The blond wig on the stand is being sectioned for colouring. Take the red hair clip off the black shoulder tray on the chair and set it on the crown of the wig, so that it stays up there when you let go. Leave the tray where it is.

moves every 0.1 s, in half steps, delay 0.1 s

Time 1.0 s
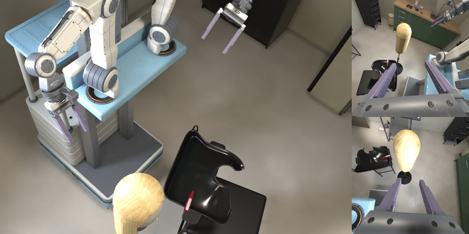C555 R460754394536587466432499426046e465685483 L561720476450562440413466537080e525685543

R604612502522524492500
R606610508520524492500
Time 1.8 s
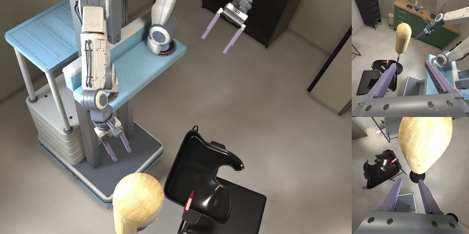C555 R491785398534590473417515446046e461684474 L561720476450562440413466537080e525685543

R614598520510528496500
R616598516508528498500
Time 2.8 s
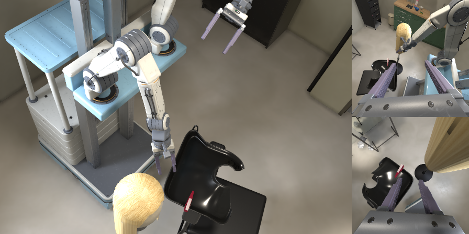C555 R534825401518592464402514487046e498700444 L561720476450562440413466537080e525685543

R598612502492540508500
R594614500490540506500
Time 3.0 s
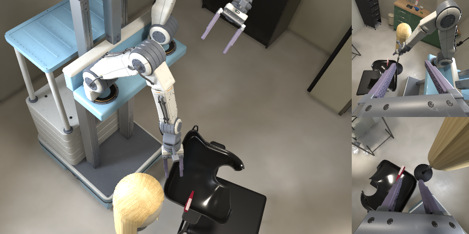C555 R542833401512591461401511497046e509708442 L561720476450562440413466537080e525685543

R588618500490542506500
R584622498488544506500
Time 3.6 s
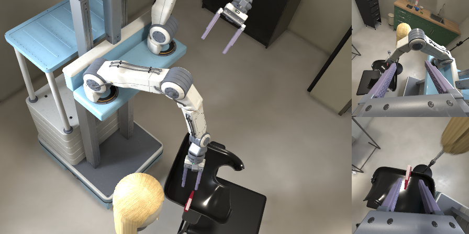C555 R559859399492588452405507529046e532739444 L561720476450562440413466537080e525685543

R520550496496520502500
R510528498
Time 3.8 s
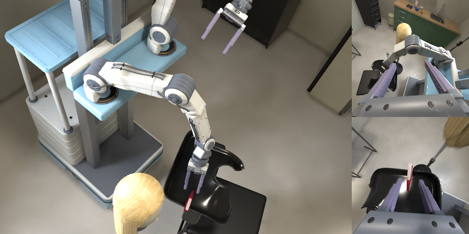C555 R561864399488587452407507535046e535745444 L561720476450562440413466537080e525685543

hold
R500504500500502500500
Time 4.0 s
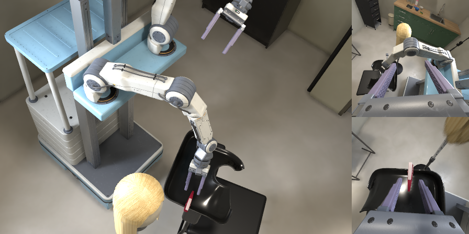C555 R562866399487587452407507537046e535747444 L561720476450562440413466537080e525685543

R500500500
hold
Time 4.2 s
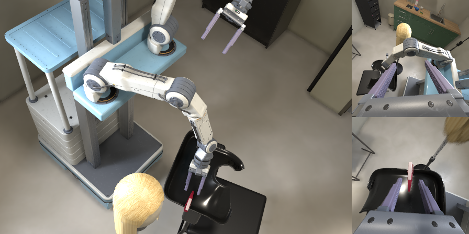C555 R562866399487587452407507537046e535747444 L561720476450562440413466537080e525685543

hold
R500502498
R496518488
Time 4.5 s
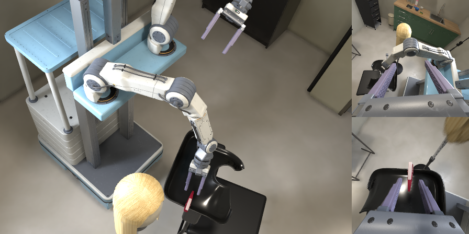C555 R562866399487587452407507537046e535747444 L561720476450562440413466537080e525685543

R492538476
R488556464
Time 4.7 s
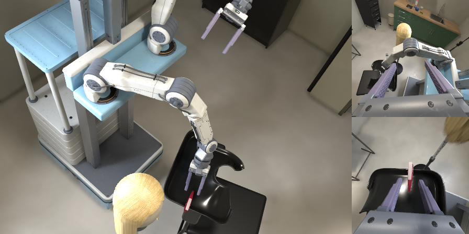C555 R562867398487587452407507537046e535749443 L561720476450562440413466537080e525685543

R488566462500498500500
R490560464
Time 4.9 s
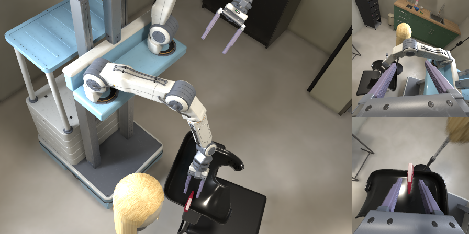C555 R561871395487587452407506537046e535754440 L561720476450562440413466537080e525685543

R492552470
R494538478
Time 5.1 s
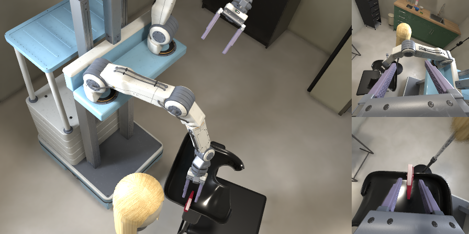C555 R560876393487587452407506537046e535758439 L561720476450562440413466537080e525685543

R496526484
hold
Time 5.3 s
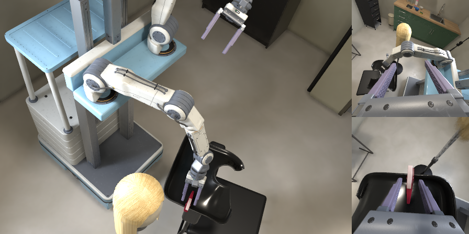C555 R559879391487587452407506537046e535761438 L561720476450562440413466537080e525685543

hold
hold
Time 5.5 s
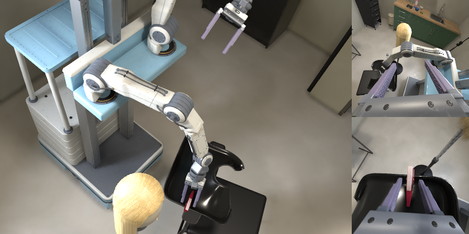C555 R559880390487587452407507537046e535761437 L561720476450562440413466537080e525685543

R500500500500500500460
R500500500500500500460
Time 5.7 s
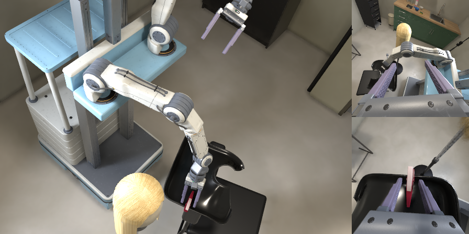C555 R559880390487587452407507537041e535761437 L561720476450562440413466537080e525685543

R498500500500500500475
hold
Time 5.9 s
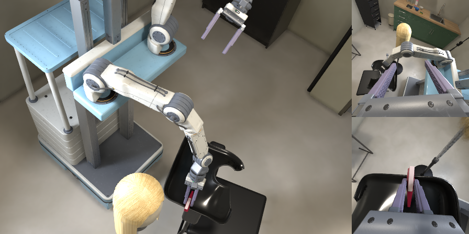C555 R559880390487587452407507537020e535761437 L561720476450562440413466537080e525685543

hold
R500500500
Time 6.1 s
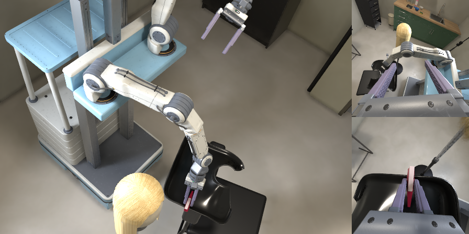C555 R559880390487587452407507537020e535761437 L561720476450562440413466537080e525685543

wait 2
R500478500
R498454498500502502500
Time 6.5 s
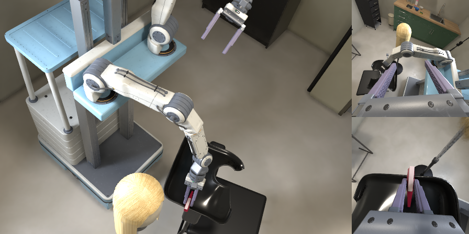C555 R559880390487587452407507537020e535761437 L561720476450562440413466537080e525685543

R496422496
R494398496502502504500
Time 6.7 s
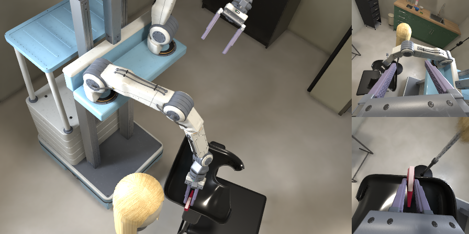C555 R559875390487587452407506537020e534757437 L561720476450562440413466537080e525685543

R490378494502502504500
R486362492502504506500
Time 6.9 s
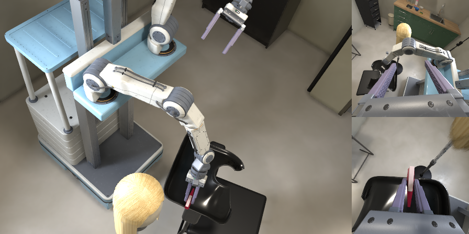C555 R559867389486587452407505537020e533749438 L561720476450562440413466537080e525685543

R482354490
R478350488
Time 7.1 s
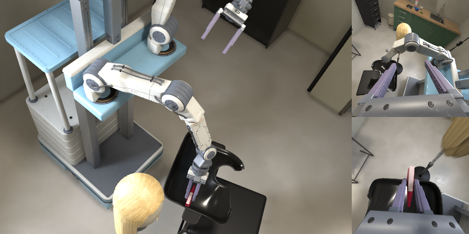C555 R557853388484587453408504538020e530740438 L561720476450562440413466537080e525685543

R474350488500502504500
R472350486500502504500
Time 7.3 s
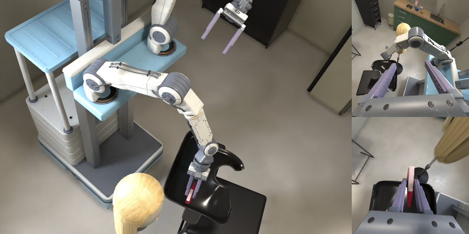C555 R555841387483587453408503539020e526731439 L561720476450562440413466537080e525685543

R472352486500502504500
R470352484500504504500
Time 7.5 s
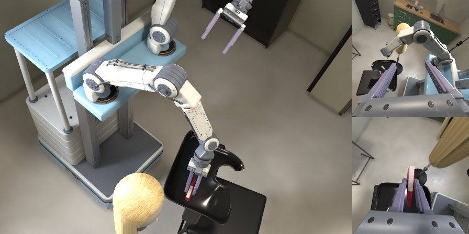C555 R554832387483586453408503539020e522722441 L561720476450562440413466537080e525685543

R466352484
R464352484
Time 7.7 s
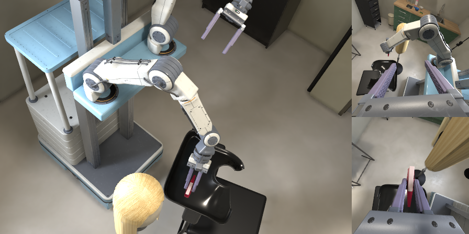C555 R551818385481586453408502540020e517715442 L561720476450562440413466537080e525685543

R460352484
R458354484500502502500
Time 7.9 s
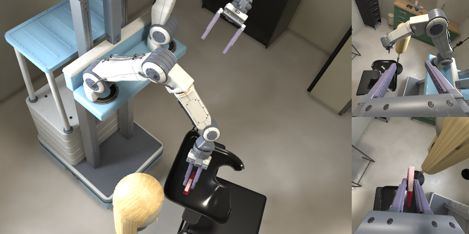C555 R548807384481586453408502540020e511709444 L561720476450562440413466537080e525685543

R454356482
R452358482
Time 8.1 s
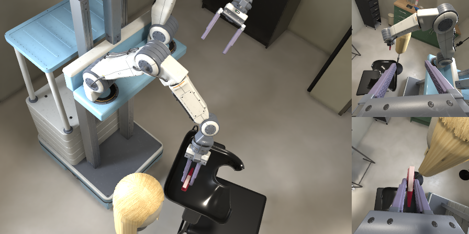C555 R545798383481586453409501540020e506704446 L561720476450562440413466537080e525685543

R448358478
R442362476
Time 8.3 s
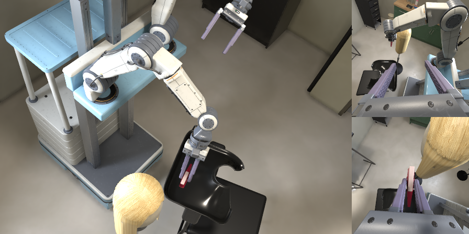C555 R542787381480586453409501541020e500699448 L561720476450562440413466537080e525685543

R432368472500502502500
R424374468
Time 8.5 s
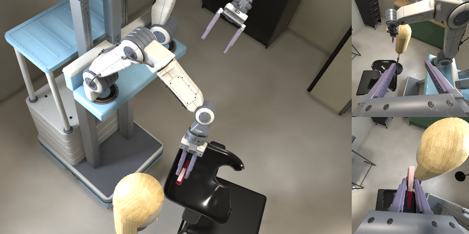C555 R537777379480586453409501541020e494696450 L561720476450562440413466537080e525685543

R410386460
R400398452500502502500
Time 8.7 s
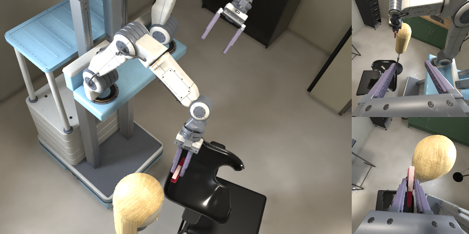C555 R531768376480586453409501541020e489693451 L561720476450562440413466537080e525685543

R390420444
R386442438502504500500
